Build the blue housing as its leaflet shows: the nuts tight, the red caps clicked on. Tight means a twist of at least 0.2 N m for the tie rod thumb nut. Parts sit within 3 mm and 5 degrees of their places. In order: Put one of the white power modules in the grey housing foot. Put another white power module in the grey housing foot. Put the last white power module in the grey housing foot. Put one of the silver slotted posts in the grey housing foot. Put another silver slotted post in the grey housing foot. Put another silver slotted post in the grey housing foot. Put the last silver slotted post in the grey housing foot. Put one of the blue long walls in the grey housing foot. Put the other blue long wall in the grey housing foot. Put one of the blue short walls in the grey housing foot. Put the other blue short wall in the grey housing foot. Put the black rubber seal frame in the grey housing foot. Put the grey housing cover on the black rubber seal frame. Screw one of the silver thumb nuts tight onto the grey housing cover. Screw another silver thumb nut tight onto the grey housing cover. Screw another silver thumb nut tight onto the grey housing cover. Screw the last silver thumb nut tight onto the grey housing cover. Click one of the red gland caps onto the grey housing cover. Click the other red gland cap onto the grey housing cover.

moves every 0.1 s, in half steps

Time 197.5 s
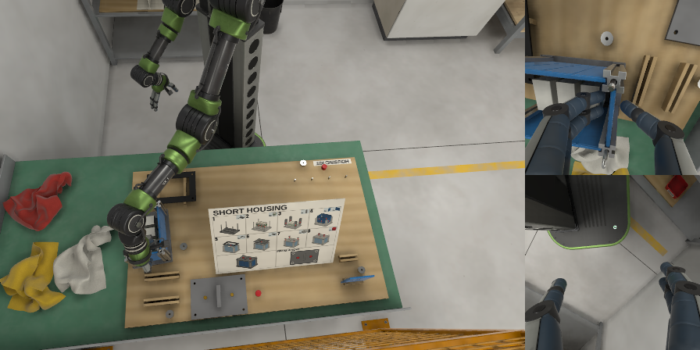C565 R403846510500600500435500424126t500425646i512574647m488574647e434734547 L427777306499600510519510402022t500520645i512481646m488481647e466718394

hold
hold
hold
L501480502
L501444502
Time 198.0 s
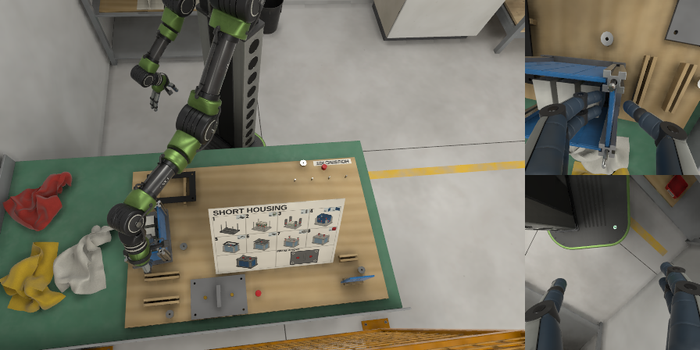C565 R403846511500600500435500424126t500425646i512574647m488574647e434734547 L427776306499600510519510402029t500524645i512477646m488477647e466718394

L510414497
L525402488497502499500
L553418472496504500500
L582450454493508499500
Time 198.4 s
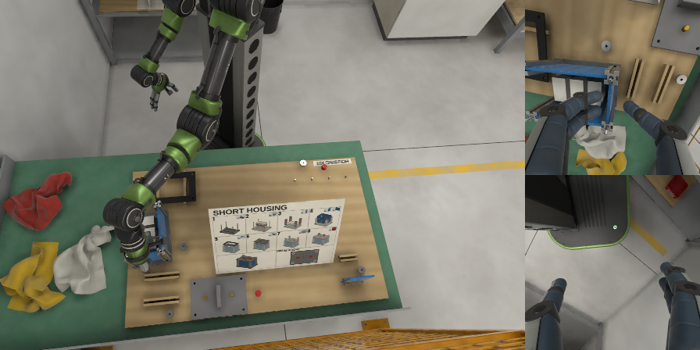C565 R403846511500600500435500424126t500425646i512574647m488574647e434734547 L430762304499600508518508402029t500524645i512477646m488477647e467717393

L602480440493510499500
L612500434492510498500
L609506436492508498500
L598510442493508499500
